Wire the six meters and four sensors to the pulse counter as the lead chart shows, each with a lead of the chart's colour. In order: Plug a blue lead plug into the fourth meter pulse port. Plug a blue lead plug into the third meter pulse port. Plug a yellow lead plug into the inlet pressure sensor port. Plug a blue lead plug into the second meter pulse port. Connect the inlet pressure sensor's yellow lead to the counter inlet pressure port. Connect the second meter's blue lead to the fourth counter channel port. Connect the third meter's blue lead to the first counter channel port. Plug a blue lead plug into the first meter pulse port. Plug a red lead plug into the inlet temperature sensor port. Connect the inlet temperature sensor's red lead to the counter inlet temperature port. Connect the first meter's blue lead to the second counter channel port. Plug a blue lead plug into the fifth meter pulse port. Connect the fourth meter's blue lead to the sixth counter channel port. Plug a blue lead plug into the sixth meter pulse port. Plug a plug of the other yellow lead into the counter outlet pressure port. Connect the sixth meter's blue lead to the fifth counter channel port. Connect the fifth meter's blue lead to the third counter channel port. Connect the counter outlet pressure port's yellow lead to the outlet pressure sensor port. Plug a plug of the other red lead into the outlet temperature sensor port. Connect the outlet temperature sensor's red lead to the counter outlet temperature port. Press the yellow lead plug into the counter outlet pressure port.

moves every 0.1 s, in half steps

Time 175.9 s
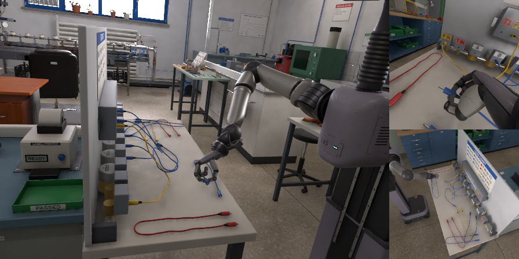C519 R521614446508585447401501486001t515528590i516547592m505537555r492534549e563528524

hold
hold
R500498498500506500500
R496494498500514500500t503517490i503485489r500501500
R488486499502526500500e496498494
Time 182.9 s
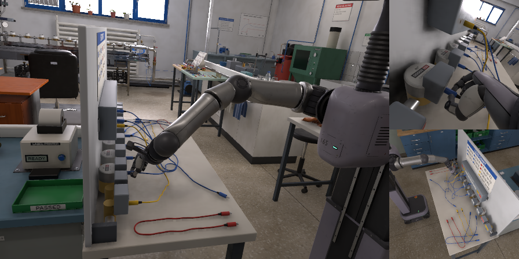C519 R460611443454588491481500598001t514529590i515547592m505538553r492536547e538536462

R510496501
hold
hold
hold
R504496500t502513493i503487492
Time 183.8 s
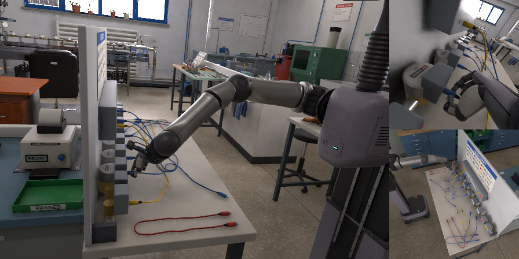C519 R460610443454589491481500598005t514526591i515549592m505538553r492536547e538536463

R512486501t500493499i499509499m500499502r500499502
R528470506500508500500t500495499m500499505r500499504
R543456511500516500500t500497500i500505500m500498506r500498505
R555442512500528500500i500501500m500499506r500499505
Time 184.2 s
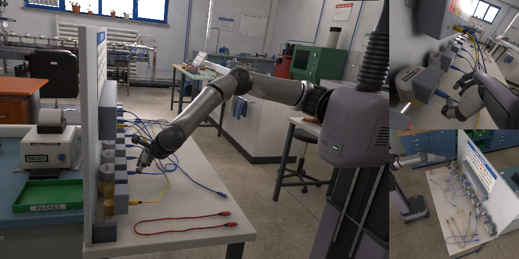C519 R465605444454588494487501599013t514521590i514557592m505536558r492534551e538531465

R561438512500538500500m500500505r500499504
R563436512500544500500t500501500r500500503
R565438509502546500500
R565442507502548500500
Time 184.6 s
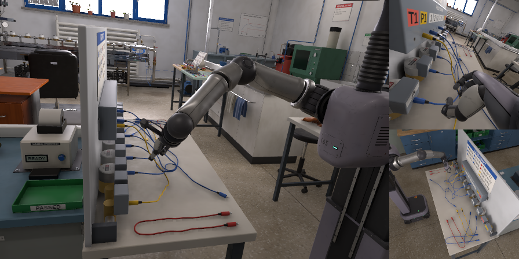C519 R475595447453588504510501600013t514522590i514557592m505536562r492534555e540522467

R561452506502548500500
R550468498500548502500
R539486491500548502500
R535502486502548500500
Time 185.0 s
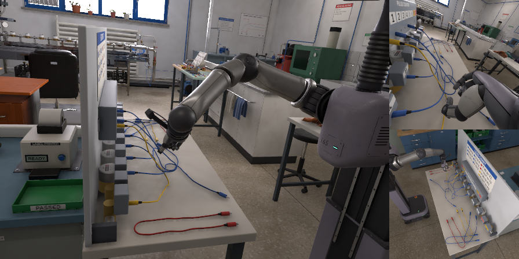C519 R485589447456588519542501591012t514522590i514557592m505536562r492534555e541520466

R533510482502546500500
R537514479502546500500
R539514479500546500500
R540516477500546500500
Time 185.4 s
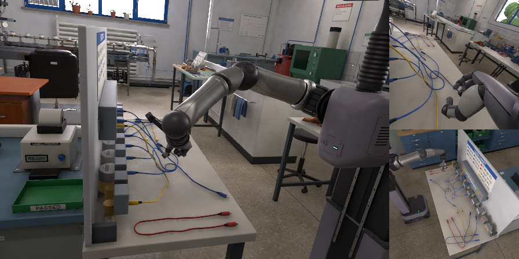C519 R491592444464588532566500575012t514522590i514557592m505536562r492534555e540525460

R542518477500546500500e500526466
R542518477502546500500e504522468
R542516477502546502500
R542518477502546500500
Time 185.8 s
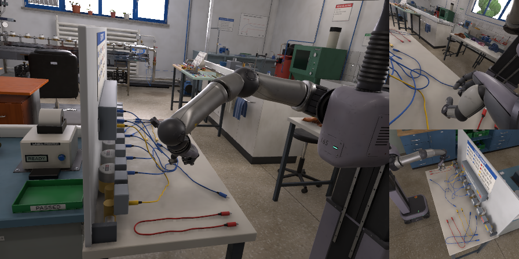C519 R499595441474587542585500553012t514522590i514557592m505536562r492534555e540530454

R542518477500546500500
R543518479500546500500
R543516479502546500500
R543518479502546500500
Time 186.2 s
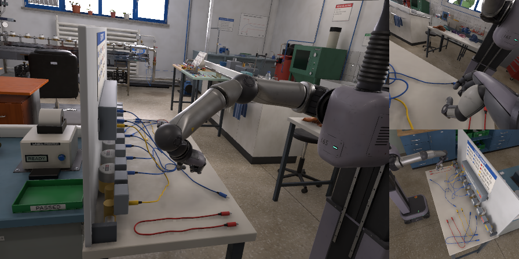C519 R506599437487587548596500527012t514522590i514557592m505536562r492534555e540534453

R540516477500546500500
R541518479500546500500
R541516479500546500500
R543518479502546500500
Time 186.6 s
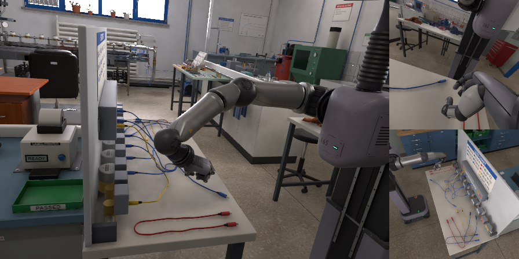C519 R514602433501587550600500498012t514522590i514557592m505536562r492534555e539537454

R543518479502546500500
R543518479502546500500
R541516481500546500500
R541516481500546500500
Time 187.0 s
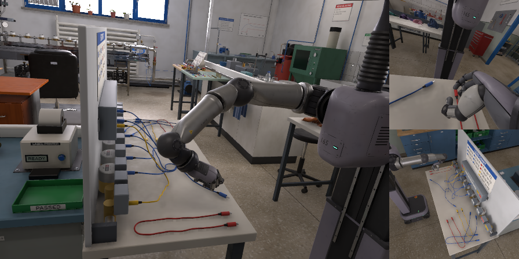C519 R522606429515586549595500470012t514522590i514557592m505536562r492534555e538538459

R541516481500546500500e493502541
R543518481500546498500e494512551
R543518481500546498500e494522561
R539516481500546498500e496522562
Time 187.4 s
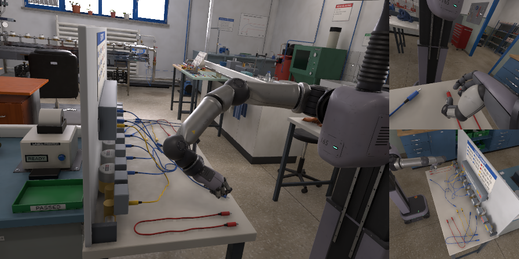C519 R528609426527586544585500448012t514522590i514557592m505536562r492534555e537540467

R537514483500546500500e500520562
R533514486500546500500e502514560
R529512486500548500500
R521510488500548498500
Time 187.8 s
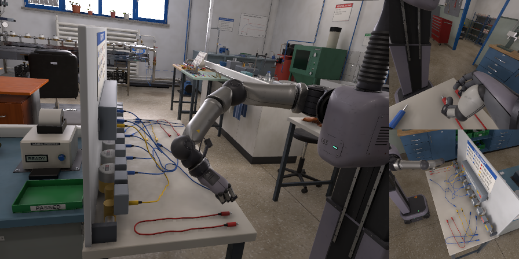C519 R534611423539586535567500426012t514522590i514557592m505536562r492534555e537542478

R511512489500546498500e508520552
R493514490500546498500
R477516488500546500500
R465516488500544500500
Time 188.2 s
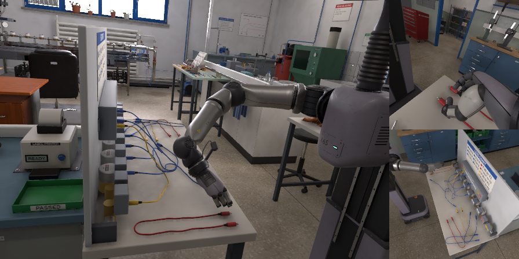C519 R534614421548585522543500410012t514522590i514557592m505536562r492534555e539545485

R463516489500538500500e505520516
R471512492500526500500e505522512
R482508495500514500500e502520504
Re500512500
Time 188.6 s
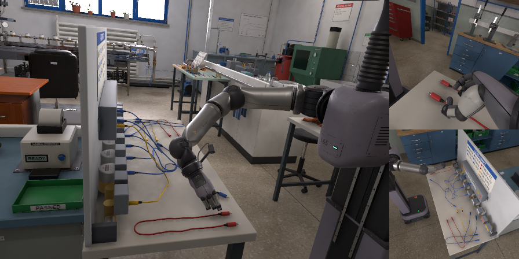C519 R529616419551585513525499403012t514522590i514557592m505536562r492534555e539549487

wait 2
R502498498
hold
R504500498
R512508501502498500500
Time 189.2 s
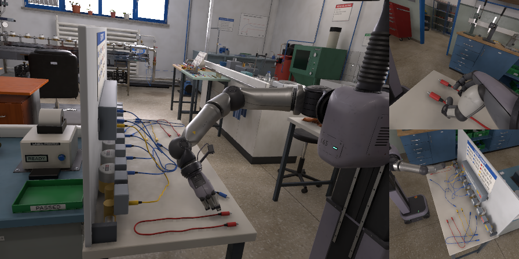C519 R528617419551585513525499403012t514522590i514557592m505536562r492534555e539549487

R522518504502494500500
R530528506502492500500
R535534508500492500500
R530536506
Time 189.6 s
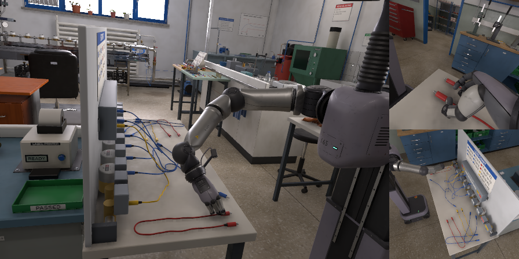C519 R533621420551585515529500404012t514522590i514557592m505536562r492534555e540551488

R522532504t500504500i500496500
R514524503i500495500
R508518501t500504500i500495500
Ri501495500
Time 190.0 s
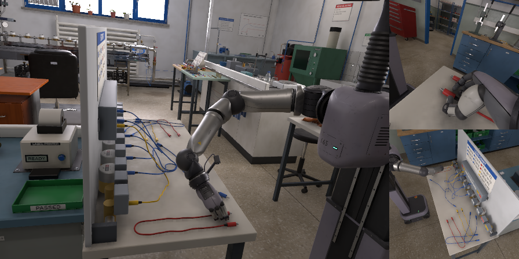C519 R535626421551585516530500404008t514525590i515553592m505536562r492534555e540553488

Rt500502500i501495500
R502500498i501495500
Rt500502500i500495500
Rt500501499i500497498
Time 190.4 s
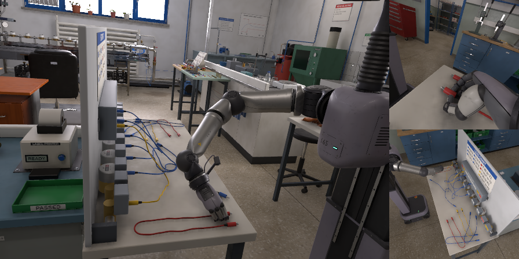C519 R535627421551585516529500404003t514527591i515548592m505536562r492534555e540553488

Rt501508495i502492494m500500498r500500498
R502494498t502514492i503487490m500500497
R502488498t502515492i503487491r500500497
R502476498t502516492i502485491m500500497
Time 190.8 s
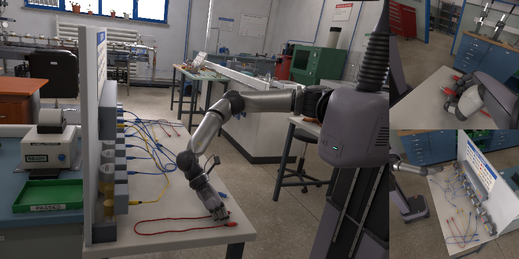C519 R535626421551585516530500404002t514528589i516547591m505536559r492534553e540553488

R502464500m500500497r500500498
R500454500r500500498
R502448500m500500497r500500498
R502454498
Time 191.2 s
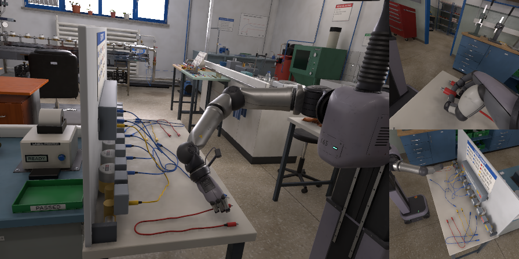C519 R535619421551585516529500404001t514528590i516547592m505536556r492534551e540549490

R502464498i503485490m500500498r500500498
R502478498
Rm500501498r500501498
hold
